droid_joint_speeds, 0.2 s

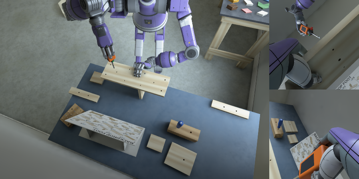R joints 144 41 -72 90 94 -93 28, 517 -135 522, 0 0 -100, 91 42 0, 34, tips 1 21 122, 19 68 125, 6 73 126, -13 73 121. L joints 70 28 -103 102 -93 -82 104, 461 -39 183, 97 -26 -1, 5 25 -97, 12, tips 17 -32 124, 20 -61 125, 4 -58 125, -12 -54 121. Torso joints 420. Base. Camera 1005 95 1194, -40 -12 -91, -12 99 -8

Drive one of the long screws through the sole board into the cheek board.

[0.00, 0.00, 0.00, 0.00, 0.00, 0.00, 0.00, 0.81, 0.000, 0.000, 0.000, 0.000, 0.000, 0.000, 0.000, 0.000, 0.000, 0.000, 0.000, 0.000, -0.06, -0.05, 0.00, -0.10, -0.05, -0.06, 0.10, 1.00, 0.000, 0.000, 0.000, 0.000, 0.000, 0.000, 0.000, 0.000, 0.000, 0.000, 0.000, 0.000, 0.000, 0.000, 0.000, 0.00]
